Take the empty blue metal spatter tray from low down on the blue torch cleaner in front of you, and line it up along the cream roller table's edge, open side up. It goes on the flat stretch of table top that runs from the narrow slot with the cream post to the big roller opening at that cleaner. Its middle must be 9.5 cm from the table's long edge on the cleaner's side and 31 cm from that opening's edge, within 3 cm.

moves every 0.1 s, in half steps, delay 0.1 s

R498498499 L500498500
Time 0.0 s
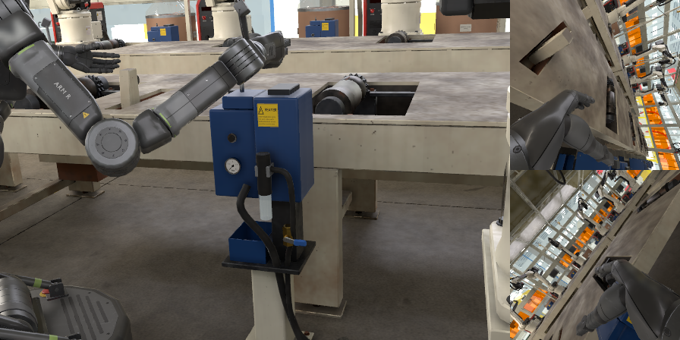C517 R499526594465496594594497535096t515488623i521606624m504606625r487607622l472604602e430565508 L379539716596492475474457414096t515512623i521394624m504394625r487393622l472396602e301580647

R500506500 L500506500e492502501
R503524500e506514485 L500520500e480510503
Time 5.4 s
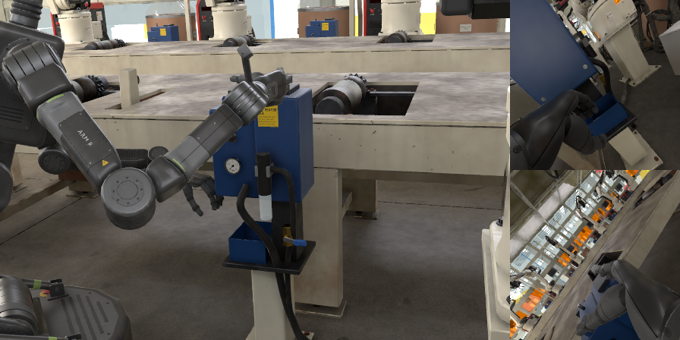C517 R499547594465496594594497535096t515488623i521606624m504606625r487607622l472604602e437587498 L458652648538589474422546543044t515483624i521423625m504424625r488423622l472421609e345607665

L515510486504508498500
hold
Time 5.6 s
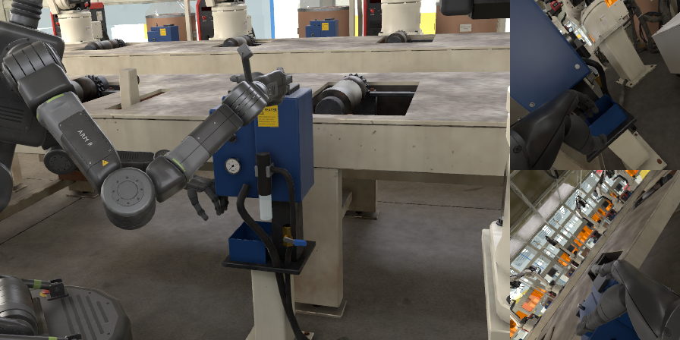C517 R499547593465496594594497535096t515488623i521606624m504606625r487607622l472604602e437587498 L460654645538589475425545548044t515483624i521423625m504424625r488423622l472421609e350607663

R497498500
hold
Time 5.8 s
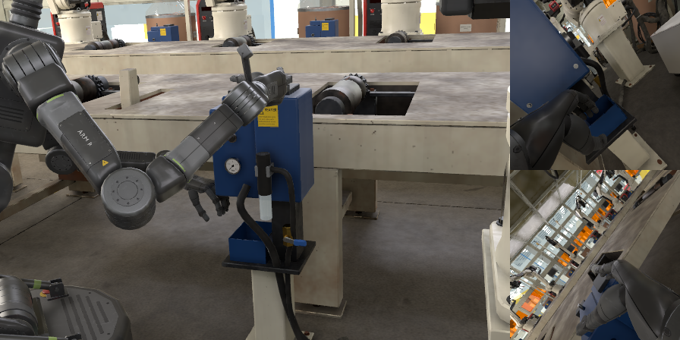C517 R499547593465496594594497535096t515488623i521606624m504606625r487607622l472604602e437587498 L461654645538589475425545548044t515483624i521423625m504424625r488423622l472421609e351607663

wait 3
L499496502
hold
L497496500
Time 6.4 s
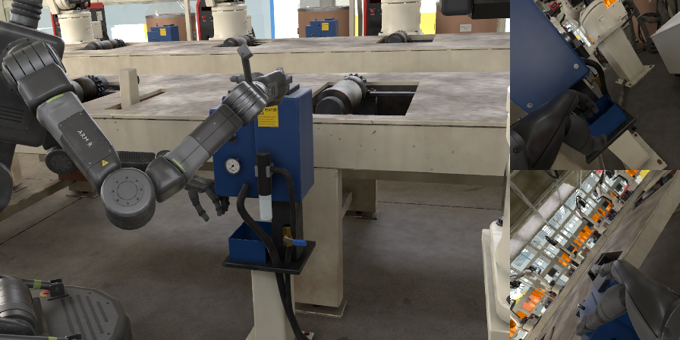C517 R499547593465496594594497535096t515488623i521606624m504606625r487607622l472604602e436587498 L461654646538589475425545548044t515483624i521423625m504424625r488423622l472421609e350607663

hold
hold
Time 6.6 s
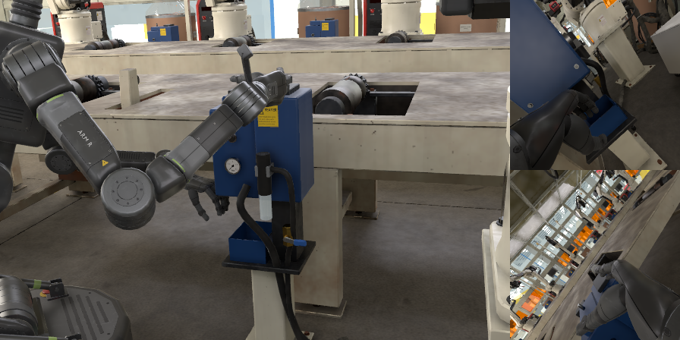C517 R499547593465496594594497535096t515488623i521606624m504606625r487607622l472604602e436587498 L460654646538589475425545548044t515483624i521423625m504424625r488423622l472421609e350607663

hold
L518510496502500501500t500495500i500504500m500504500r500505500l500506500
L539522491502498501500
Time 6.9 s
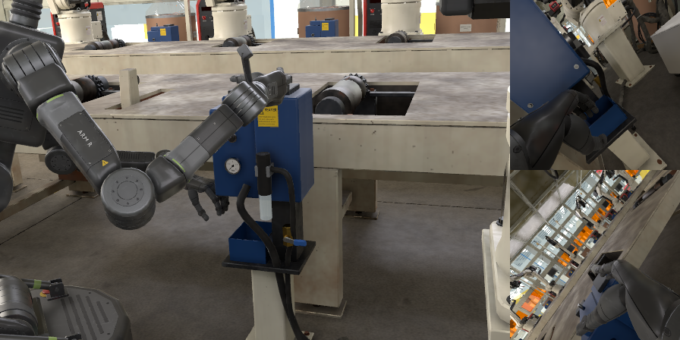C517 R499547593465496594594497535096t515488623i521606624m504606625r487607622l472604602e436587498 L460654646538589475425545548044t515483624i521423625m504424625r488423622l472421609e350607663

L561526485502498501500i500504500m500504500r500505500l500506500
L572526483502498501500t500497500i500504500m500504500r500505500l500505500
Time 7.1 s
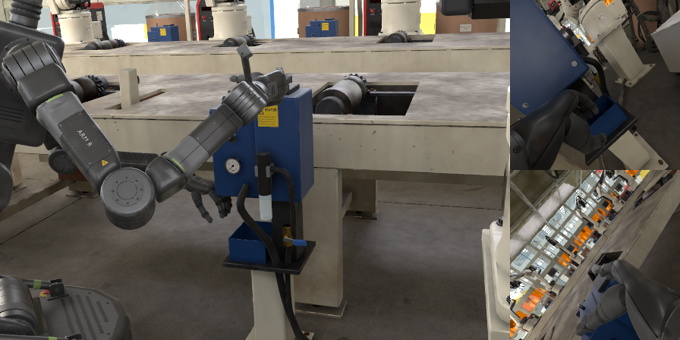C517 R499547593465496594594497535096t515488623i521606624m504606625r487607622l472604602e436587498 L465657644537589476425545548036t515479624i521427625m504427625r488427622l472426609e358607661

L566530484503498502500t500497500i500504500m500504500r500505500l500505500
L548536488505500504500t500497500i500504500m500504500r500505500l500505500
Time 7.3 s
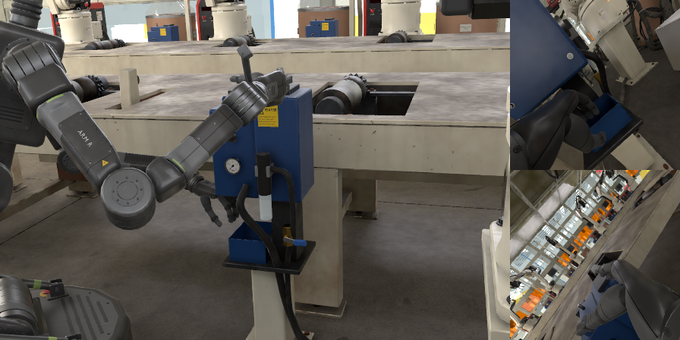C517 R499547593465496594594497535096t515488623i521606624m504606625r487607622l472604602e436587498 L471659643537590476424544548034t515478624i521428625m504429625r488429622l472429609e363606659

L527538493505500504500t500497500i500504500m500504500r500505500l500505500
L512532497t499497500i500504500m500504500r500505500l500505500
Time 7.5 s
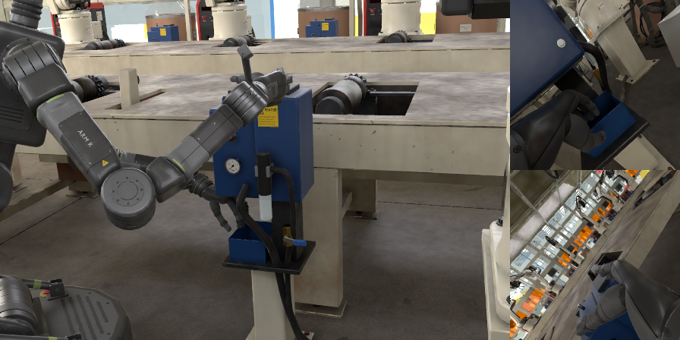C517 R499547593465496594594497535096t515488623i521606624m504606625r487607622l472604602e436587498 L478664641535591478423542549028t516475624i521432625m504432625r488433622l472433609e373603656

L504522498502500501500t499496500i500504500m500504500r500505500l500505500
Lt500496500i500504500m500504500r500505500l500505500
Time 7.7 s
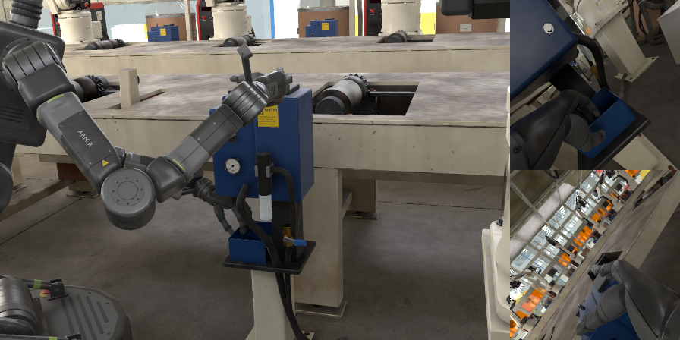C517 R499547593465496594594497535096t515488623i521606624m504606625r487607622l472604602e436587498 L478667641535591478423541549025t515474624i521434625m504434625r488435622l472435609e374603655

Lt500496500i500504500m500504500r500505500l500505500
Lt500496500i500504500m500504500r500505500l500505500
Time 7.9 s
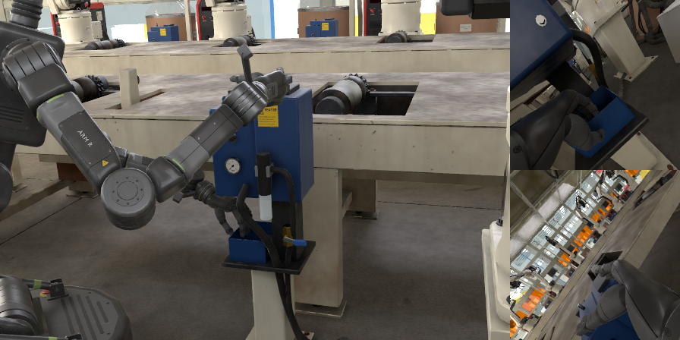C517 R499547593465496594594497535096t515488623i521606624m504606625r487607622l472604602e436587498 L479668641535591478423541549020t515472624i521436625m504436625r488438622l472438609e376602654

Lt500496500i500504500m500504500r500505500l500505500
Lt500496500i500504500m500504500r500505500l500505500
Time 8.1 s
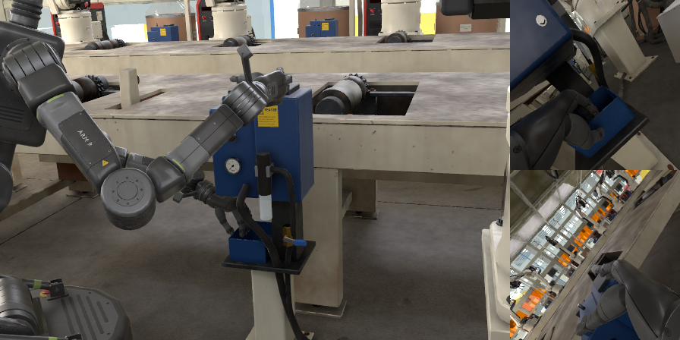C517 R499547593465496594594497535096t515488623i521606624m504606625r487607622l472604602e436587498 L479668641535591478423541549015t515469624i521438625m504439625r488442622l472441609e376602654

Lt500496500i500504500m500504500r500505500l501504500
Lt500496500i500505500m500504500r500504500
